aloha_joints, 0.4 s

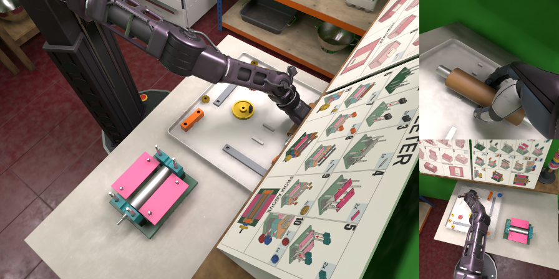R joints 78 28 -118 48 64 -28 85, 681 -246 25, 13 22 -97, 86 -51 0, 46, tips 13 10 105, 19 69 106, 5 69 105, -8 33 55, -18 33 51. Torso joints 671. Base. Camera 489 -757 802, -10 47 -88, 99 13 -4
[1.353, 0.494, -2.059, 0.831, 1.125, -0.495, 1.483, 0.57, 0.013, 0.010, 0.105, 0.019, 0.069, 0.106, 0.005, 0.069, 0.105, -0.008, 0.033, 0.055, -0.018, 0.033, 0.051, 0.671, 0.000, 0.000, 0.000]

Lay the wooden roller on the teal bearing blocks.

[1.353, 0.494, -2.059, 0.830, 1.127, -0.495, 1.482, 0.38, 0.013, 0.018, 0.105, 0.019, 0.059, 0.106, 0.005, 0.060, 0.105, -0.008, 0.034, 0.055, -0.018, 0.034, 0.050, 0.671, 0.000, 0.000, 0.000]
